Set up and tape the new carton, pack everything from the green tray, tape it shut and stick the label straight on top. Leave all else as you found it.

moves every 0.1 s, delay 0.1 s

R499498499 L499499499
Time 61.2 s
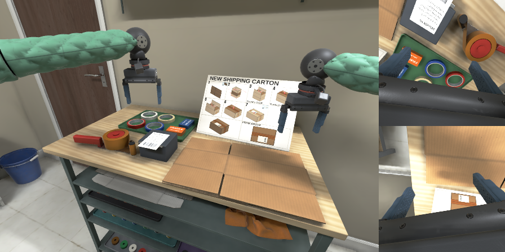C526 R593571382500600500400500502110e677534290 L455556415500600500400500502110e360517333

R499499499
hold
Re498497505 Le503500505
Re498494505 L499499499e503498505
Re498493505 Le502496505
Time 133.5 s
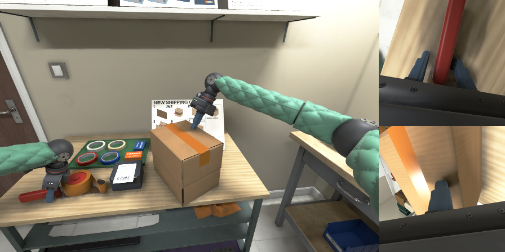C526 R504588423458586472572551547000e618560351 L361642378464593489469500595046e314557281

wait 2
R501496499 L507483501
R501490499 L513467503
R501484499e493492503 L516458504e506488513
R503482499500501500540 L519460503500501499460e507487515
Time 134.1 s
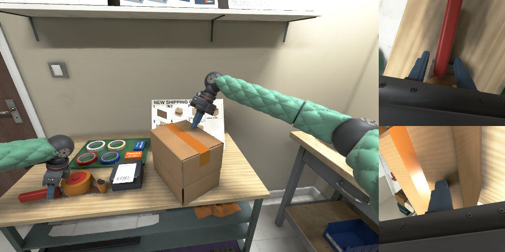C526 R504586423458586472573550547000e618559351 L364636378464593489469500595046e314556282

R508485500495506501540 L530469504502506494460
R513492501489512502540 L544481505503511489460
R518497504484516502540 L556488507505516484464
R521500505482519503540 L562492508506518482500e507499515
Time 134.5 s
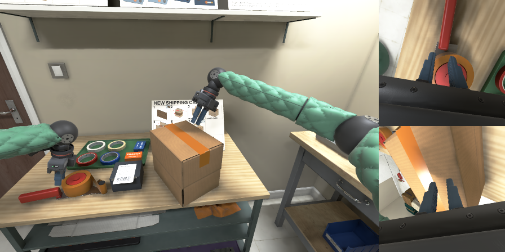C526 R507582424455584469576554536030e619558351 L376624380471596494477500597014e315553284

R520503504480519502540 L563494508508519481500e507499514
R520505503479519502539e504514498 L565493507509520482500e507501515
R517509502478518502500e502515498 L564493506510520482500e507504514
R516513502477517501500e501517499 L565492507512520482500e507504515
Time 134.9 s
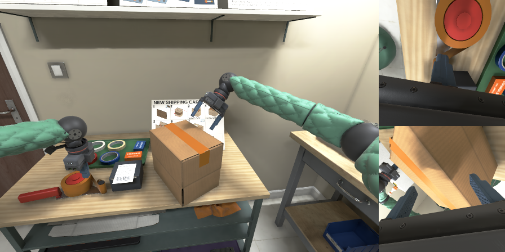C526 R514583426443572461579562498108e624563348 L401621384496600508504492600000e317552288

R513517501475516500500e498520500 L564492508513520483500
R511520500473516500500e497523500 L565491508515519484500
R508525499472516499500e496525500 L562492507515518485500
R505527497470515499500e494530500 L562490506516518486500
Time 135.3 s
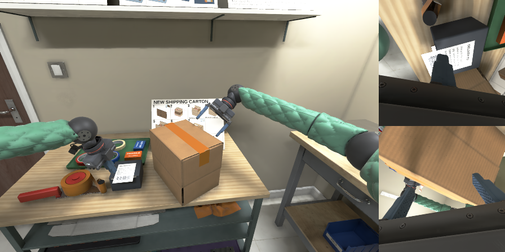C526 R520589427431556453573554458108e627569346 L428618387524594522527471592000e319553293

R501529495469513498500e489542500 L559491506517517487500
R498530494468511498500e483557499 L556492506517515488500
R497531494466511498500e481563496 L554491506517514489500
R498529495469510498500e483554494 L548492505515512490500
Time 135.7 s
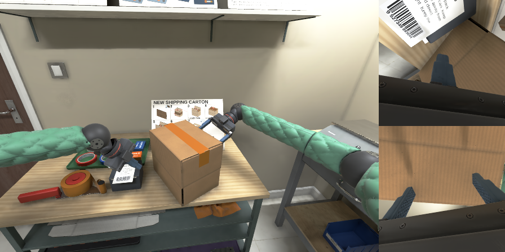C526 R520602426423535447562525425108e626586344 L453615390548581534540446574000e323556300

R499517496481506498500e486533497 L531494502510508493500
R499505497493502500500e489513502 L512497499
Re490503505
hold
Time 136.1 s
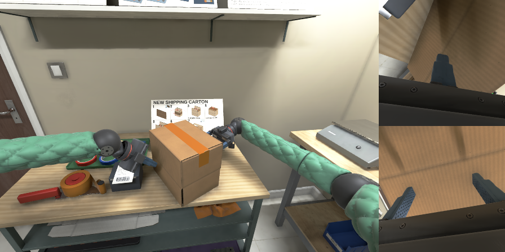C526 R519611424418520446555499416108e623600340 L465613391559571539542432560000e325559304

hold
hold
R503499500
L502500499
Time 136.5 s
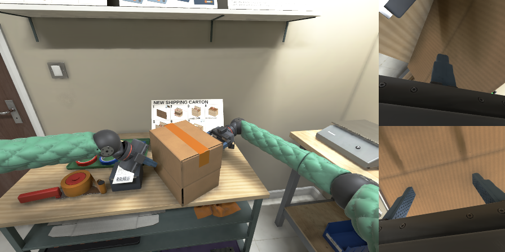C526 R519611424418520446555499416108e623600341 L466613391559571539542432560000e326559305

R502498499 L501499499
L501499499
hold
R501499499
R500499498 L503498500
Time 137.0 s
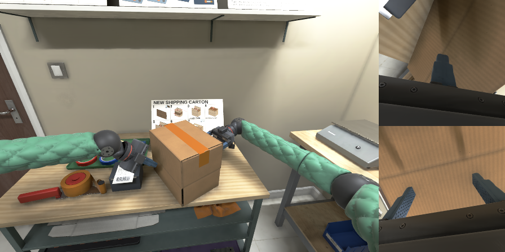C526 R520611425418520446555499416108e623600341 L466613391559571539542432560000e326559305

R495499495e490507503 L509498504
R491499492501500499500e489511502 L513498506
R491499492e488513502 L514498507
R492498493e488512502 L512498506
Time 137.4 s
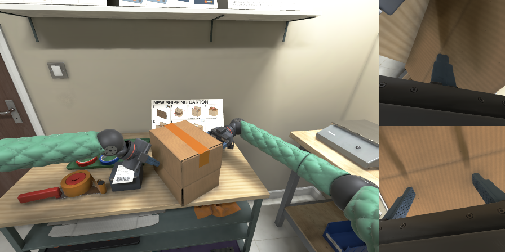C526 R518611423418521447555500416108e623602340 L469613393559571539542432560000e328559308

R493498494e490507503 L510498504
R495499495 L506498502
L505498501500499500500
R496499496
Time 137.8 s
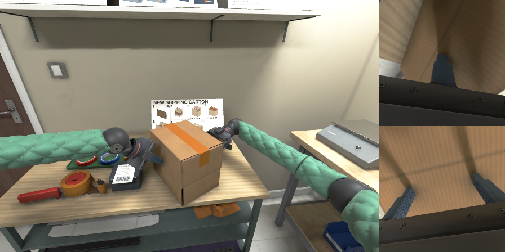C526 R515611422418521446555500417108e622605340 L471613395559571539542432560000e330559311

hold
hold
R496498496 L504497500
R496495496500499500500 L504494500
R496484496497499498500 L504483500
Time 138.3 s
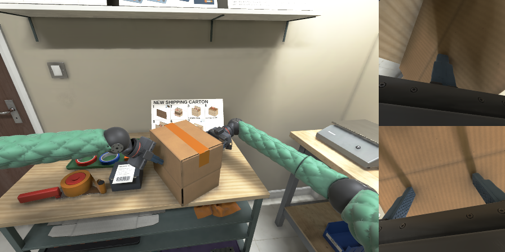C526 R515611421418521446555500416108e622605340 L472613395558571539542433561000e330559311

R496472496494500496500 L504472501
R497465495489500493500e493481510 L504465501
R497463495484500490500e491476513 L504463500
R496471495480500488500e486484513 L504470500
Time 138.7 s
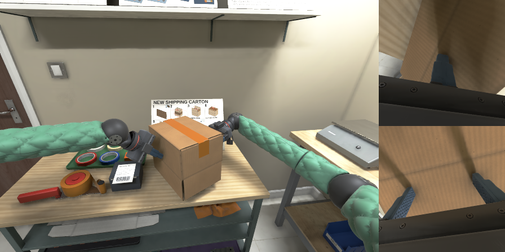C526 R515602421420521444555489417108e622600342 L472604395558571539542433561000e330555311

R495479495478500487500e481499510 L504478500
R495485496477501487500 L504485501
R495489495477501488500e483505507 L504488501
R495492495477501488500e484509504 L504491500
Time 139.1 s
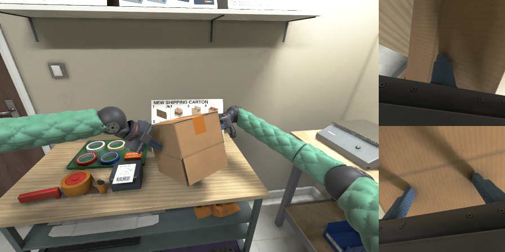C526 R515593421423517439550455426108e619596345 L471595395558572539542433561000e330552311

R495496494477502487500e484515503 L504494499
R495497494477502487500e486515501 L504496499
R495498494476503488500e487518500
R495498494477504488500e488521498 L504497500
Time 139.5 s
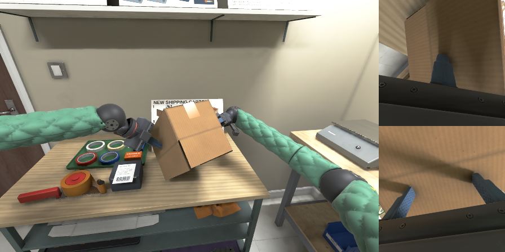C526 R515591421424509436537425445108e616600344 L471593394558571539542433561000e330551310

R495500494477504487500e488523497 L503499500
R495500495477504486500e489520497 L504500500
R495502495477504486500e492518496 L504501500
R495502494478505486500e495515496 L504500500
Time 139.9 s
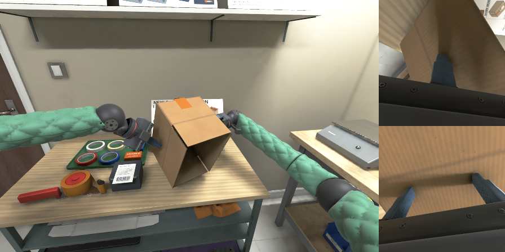C526 R515591421421502439519406472108e615608342 L471593394558571539542433561000e330551310

R495502494479505486500e495515495 L503500500
R496501494479505486500e496513496 L504500500
R496503494479505485500e496513496 L503502500
R496503495479505484500e499507498 L504502500
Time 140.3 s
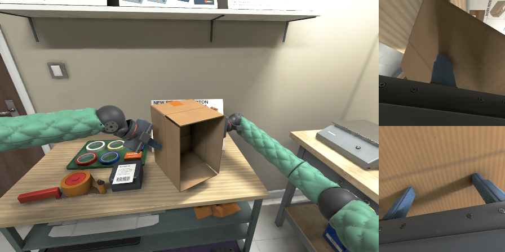C526 R514592420417499445499400503108e617614339 L471594394558571539542433561000e329552310

R495503496479505484500e499505498 L504502500
R496503496480504483500e498504499 L504502500
R496503496480504483500e501497501 L504502500
R496506495480504483500 L503504500501499499500
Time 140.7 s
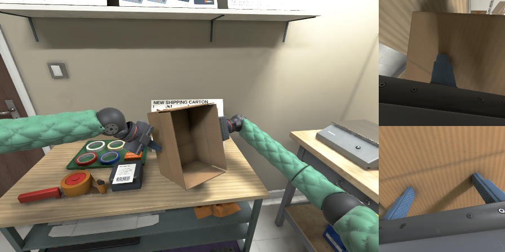C526 R514593420413502450479408533108e619616336 L471596393558571539542433561000e329552310

R496507495480504483500 L504505500
R496508495481503482500 L504507500
R496509496481502482500 L504508500
R496511496480501482500 L503510500
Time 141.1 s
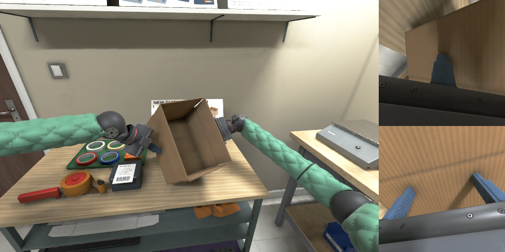C526 R514596420412509454462429559108e624612336 L471599393558571539541433561000e329554309

R495513495480501483500 L503512500
R496518495480500483500 L504517500
R497522496480500483500e492489509 L504522501
R496527496481500484500e490492509 L504526501
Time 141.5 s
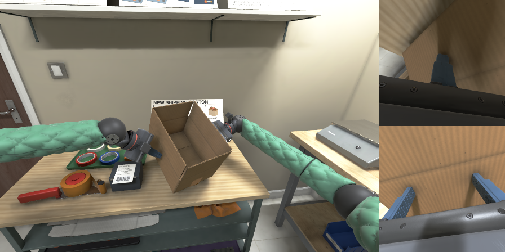C526 R514602420414516452450461577108e625607337 L471604393558571539541433561000e329556309

R496529496483500486500 L504528501
R496529495486499489500 L504527500
R496524495490499492500 L504523501e507510509
R496520495493500495500 L503519501
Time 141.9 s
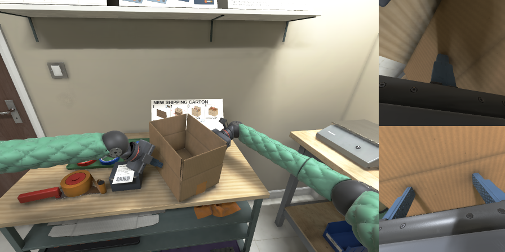C526 R514614420417520447445491583108e624605339 L471616393559571539541433561000e329562310

R497514496496500497500 L503514500
R501509499 L498508497
R506503502 L494502495
R506500502 L494500495
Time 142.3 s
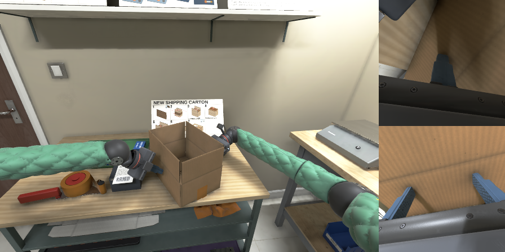C526 R514621420418520446445500583108e622607339 L471623392559571539541432561000e329564310

hold
R502498500
hold
hold
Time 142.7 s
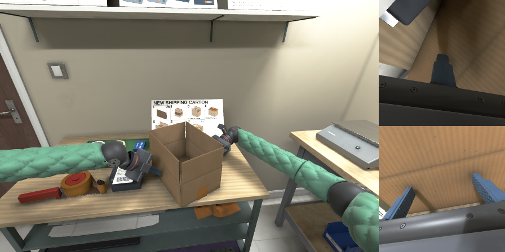C526 R516622421418520446445500583108e622607339 L469624392559571540541432561000e328564308

hold
R500498498 L501497498
hold
L501497498
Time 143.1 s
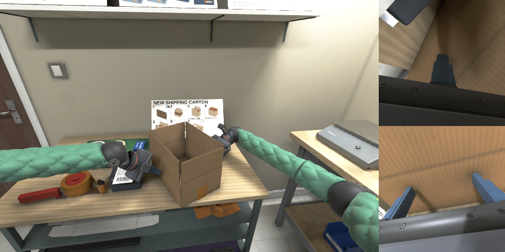C526 R516621421418520446445500583108e622607339 L469623391559571540540432561000e328564308

R501498499
hold
hold
R512495506 L483493500496497502540
R521493513 L465487503491494504540
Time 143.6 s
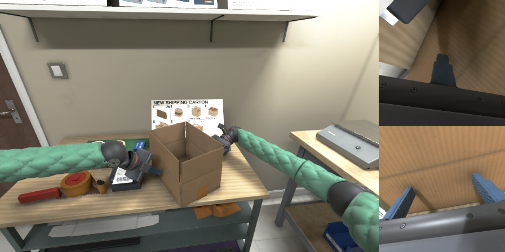C526 R516621421418520446445500583108e622607339 L468623391558571539541432562000e328564308

R517494510 L458483518485489507540
Re491500505 L461482535480485509540e512480518
R502500500 L465486546479482510526e521479530
L466491549480481511500e526484535
